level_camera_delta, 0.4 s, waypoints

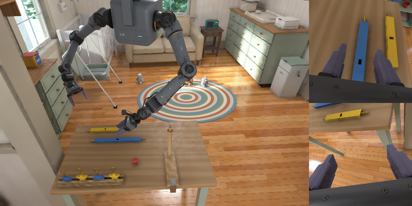R -574 823 1190, 49 60 -64, -87 30 -39, 94. L -245 832 885, -80 60 0, 0 0 100, 52. Base. Camera 937, -2 58 81, 100 3 0

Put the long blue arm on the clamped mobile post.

R500509500 L500510500 B500500500
